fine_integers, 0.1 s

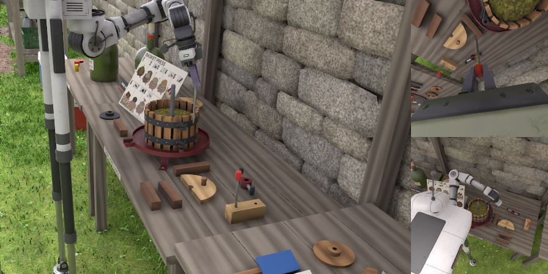R 551 -296 348, 27 -16 -95, 51 86 0, 16. Base. Camera -80 -1668 794, 41 82 -40, 91 -42 7
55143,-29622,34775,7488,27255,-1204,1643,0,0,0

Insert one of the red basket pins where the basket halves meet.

54150,-25442,34577,7497,27301,-1170,41,-5,-8,-2
